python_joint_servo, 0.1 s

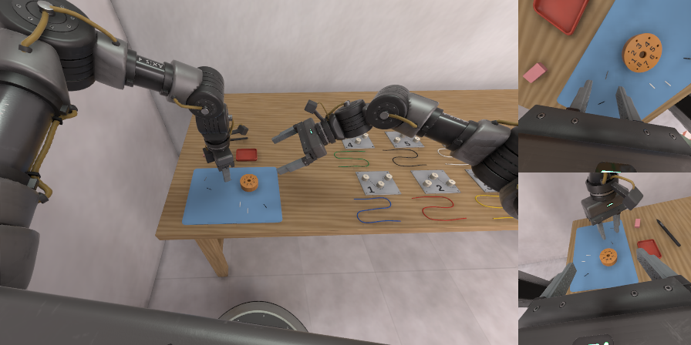R joints 81 28 -83 90 -45 27 59, 544 2 948, -14 83 -54, 98 19 3, 110. L joints 108 18 -126 99 -57 13 111, 535 173 852, 0 0 -100, -85 -53 0, 44. Torso joints 670. Camera 126 9 1361, 64 8 -77, 12 -99 0
right.servo_j([1.419, 0.497, -1.456, 1.576, -0.780, 0.463, 1.022])
right.gripper.move(0.110)
left.servo_j([1.887, 0.308, -2.207, 1.726, -0.998, 0.219, 1.940])
left.gripper.move(0.044)
torso.move(0.670)

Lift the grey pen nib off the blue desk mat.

right.servo_j([1.392, 0.473, -1.462, 1.566, -0.755, 0.439, 1.043])
left.servo_j([1.888, 0.308, -2.207, 1.727, -0.998, 0.219, 1.940])
